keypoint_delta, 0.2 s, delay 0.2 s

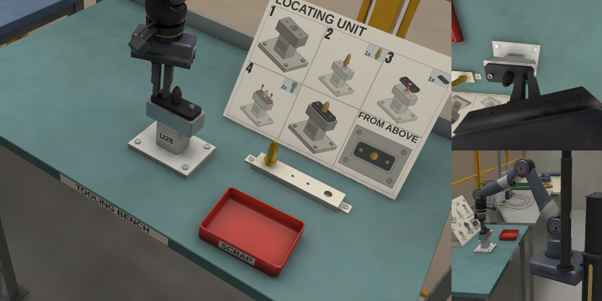R -49 584 810, 0 100 0, -99 0 17, 9. Base. Camera 723, 9 67 74, 99 -13 0

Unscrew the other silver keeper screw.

R500500502486499518514499480 B500500500
